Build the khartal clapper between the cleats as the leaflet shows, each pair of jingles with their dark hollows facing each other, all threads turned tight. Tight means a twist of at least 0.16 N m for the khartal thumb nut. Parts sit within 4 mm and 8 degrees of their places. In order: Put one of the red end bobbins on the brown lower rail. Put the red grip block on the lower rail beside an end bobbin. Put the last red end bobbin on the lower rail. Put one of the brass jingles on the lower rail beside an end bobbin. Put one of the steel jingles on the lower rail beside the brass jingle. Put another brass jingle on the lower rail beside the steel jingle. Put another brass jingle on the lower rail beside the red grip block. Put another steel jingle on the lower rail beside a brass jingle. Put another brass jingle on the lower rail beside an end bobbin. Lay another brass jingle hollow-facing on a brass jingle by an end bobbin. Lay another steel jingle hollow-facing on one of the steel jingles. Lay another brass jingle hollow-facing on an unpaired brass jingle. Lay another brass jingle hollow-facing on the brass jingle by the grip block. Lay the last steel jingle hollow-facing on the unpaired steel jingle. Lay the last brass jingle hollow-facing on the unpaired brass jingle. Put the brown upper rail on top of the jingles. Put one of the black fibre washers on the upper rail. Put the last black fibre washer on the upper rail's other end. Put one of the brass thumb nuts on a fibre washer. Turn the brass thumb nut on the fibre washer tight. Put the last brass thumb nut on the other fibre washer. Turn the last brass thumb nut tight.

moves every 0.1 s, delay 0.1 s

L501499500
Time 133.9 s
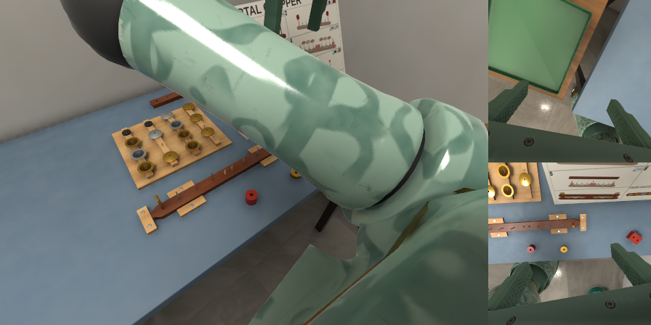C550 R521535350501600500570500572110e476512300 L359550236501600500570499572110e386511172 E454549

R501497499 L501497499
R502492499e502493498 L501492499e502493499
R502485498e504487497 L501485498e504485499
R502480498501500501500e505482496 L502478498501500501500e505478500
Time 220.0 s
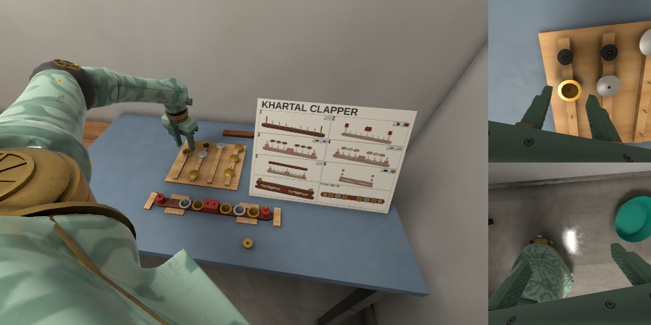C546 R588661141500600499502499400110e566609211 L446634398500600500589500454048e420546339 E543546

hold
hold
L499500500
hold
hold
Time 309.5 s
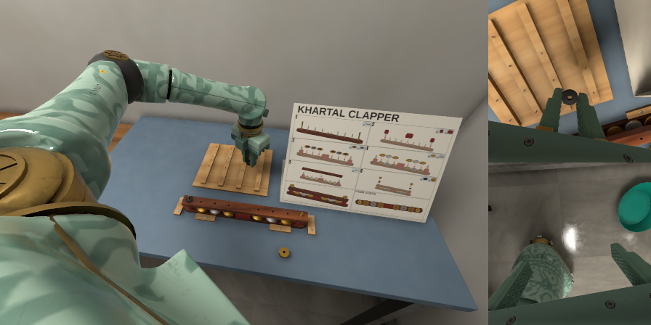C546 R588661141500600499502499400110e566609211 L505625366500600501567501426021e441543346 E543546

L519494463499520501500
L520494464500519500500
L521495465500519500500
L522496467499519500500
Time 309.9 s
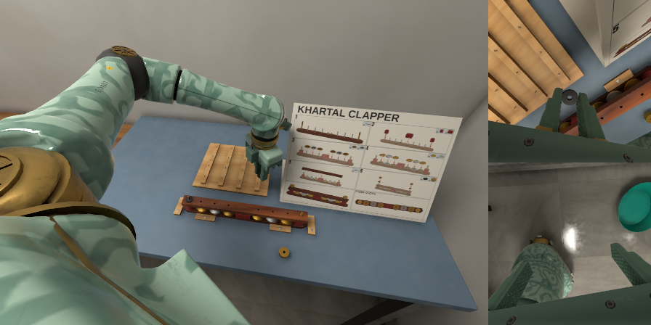C546 R588661141500600499502499400110e566609211 L513623350500600501542501409021e447543347 E543546

L524497468499519500500
L526498470500519500500
L528498472500519500500
L530500474500519500500
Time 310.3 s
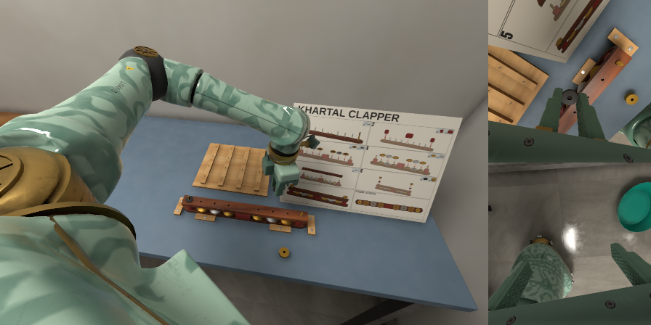C546 R588661141500600499502499400110e566609212 L524622337500600501514501401021e458544347 E543546

L530502477500519500500
L527502482500516500500
L522502487500513500500
L512501493500507499500
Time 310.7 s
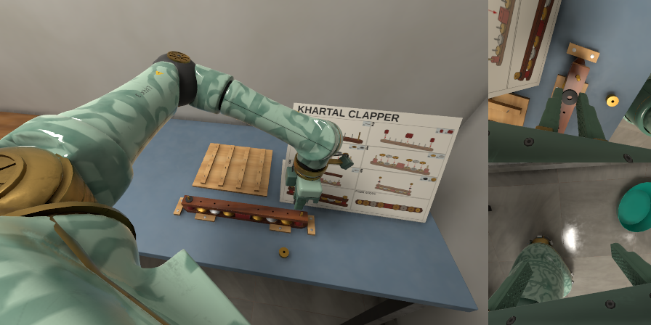C546 R588661141500600499502499400110e566609212 L536622328499600500488500401021e471546345 E543546

L504500497500502499500
hold
hold
L498509500
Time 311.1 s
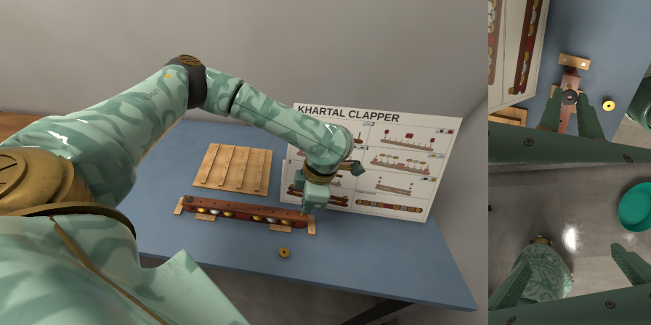C546 R588661141500600499502499400110e566609211 L538623327500600500484500401021e472546345 E543546

L496516500
L497513500
L499506500
L499506499
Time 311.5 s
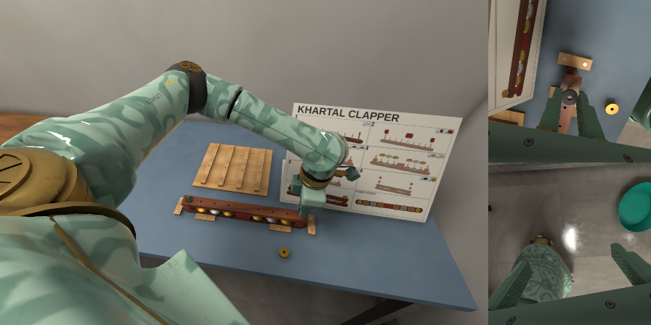C546 R588661141500600499502499400110e566609211 L537628327500600500484500401021e472549345 E543546

L499508499e502502499
L500511500
L500513500
L500509500
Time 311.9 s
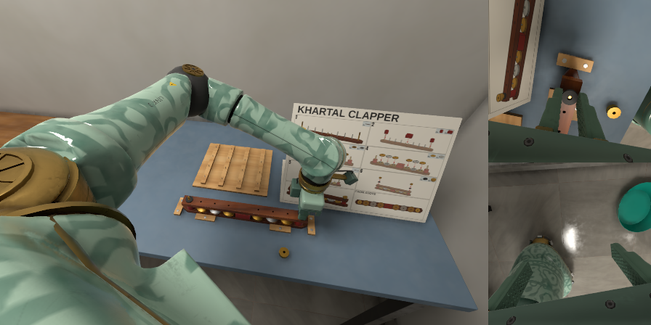C546 R588661142500600499502499400110e566609212 L537632327500600500484500401021e473551344 E543546

hold
hold
L499499500500500500519
hold
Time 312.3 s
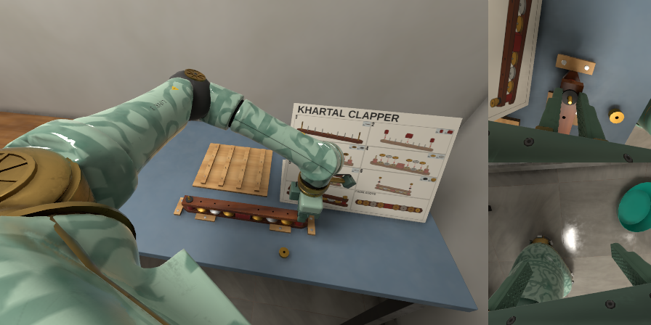C546 R588661141500600499502499400110e566609212 L537633327500600500484500401026e472552344 E543546

hold
L500500499
hold
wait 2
L500488500500500500506
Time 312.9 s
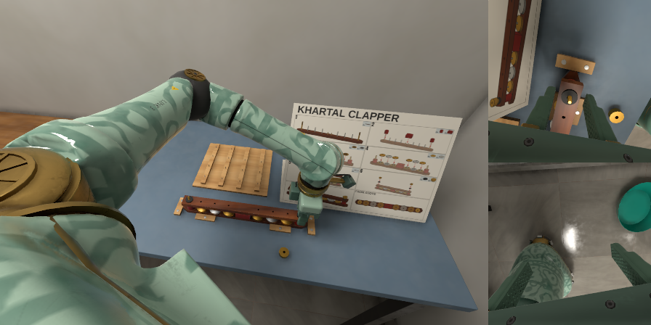C546 R588661142500600499502499400110e566609212 L537634327500600500484500401040e472552344 E543546

L498479497
L490481485
L483489472
L479497465
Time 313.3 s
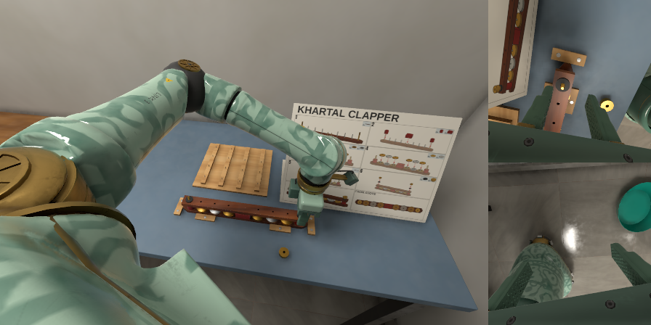C546 R588661142500600499502499400110e566609212 L533626320500600501484501401046e470547345 E543546

L477504463
L479513467
L483519473
L489522484
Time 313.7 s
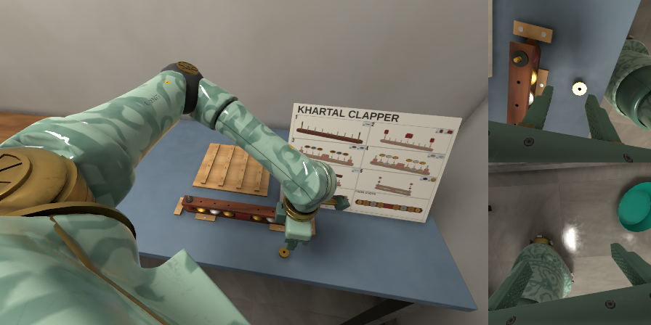C546 R588661142500600499502499400110e566609212 L525631307500600501484501401046e470551345 E543546

L496521494
L499513499
hold
hold
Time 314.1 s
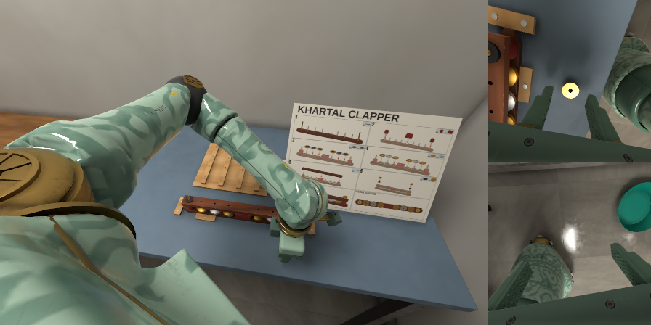C546 R588661142500600499502499400110e566609212 L523637305500600500484500401046e470555344 E543546

hold
L500506499
L500514499
L500516499
L500514500
